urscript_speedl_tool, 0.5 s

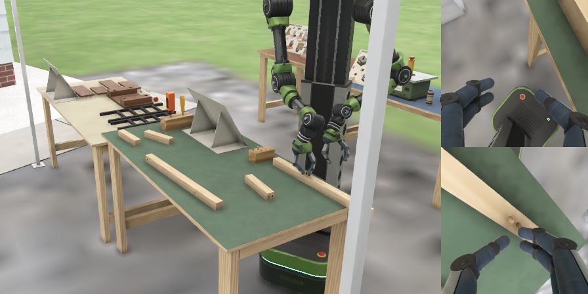R 398 949 2023, 21 97 -15, 95 -24 -19, 12, tips 0 -15 145, 12 13 144, -12 14 147. L 564 942 2134, 20 91 -37, -98 17 -11, 59, tips 0 38 145, 12 -38 147, -12 -38 146. Base. Camera 1815, 0 38 92, 100 0 0

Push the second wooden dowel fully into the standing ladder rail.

speedl(in_tool([0.003, -0.005, 0.015, 0.00, 0.00, 0.00]), a=5) # right
rq_move(227) # right
set_thumb([0.000, 0.000, 0.000]) # right
set_index([0.000, 0.003, 0.006]) # right
set_middle([0.000, 0.000, 0.000]) # right
speedl(in_tool([-0.001, 0.000, 0.000, 0.00, 0.00, 0.00]), a=5) # left
rq_move(134) # left
set_thumb([0.000, 0.000, 0.000]) # left
set_index([0.000, 0.000, 0.000]) # left
set_middle([0.000, 0.000, 0.000]) # left
set_base([-0.001, 0.000, 0.000])
